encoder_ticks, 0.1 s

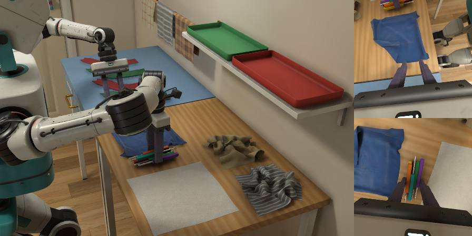R joints 114 33 -112 102 -71 78 59, 447 -137 810, 0 1 -100, 8 -100 -1, 44. L joints 111 61 -104 115 -62 70 -40, 407 163 850, 0 -44 -90, -100 0 0, 40. Torso joints 198. Base. Camera 96 -1138 1554, 34 80 -50, 92 -39 0
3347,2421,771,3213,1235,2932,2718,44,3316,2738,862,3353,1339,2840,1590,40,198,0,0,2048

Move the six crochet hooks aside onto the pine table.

3345,2423,766,3215,1232,2926,2747,38,3316,2738,862,3353,1339,2840,1590,40,198,0,0,2048
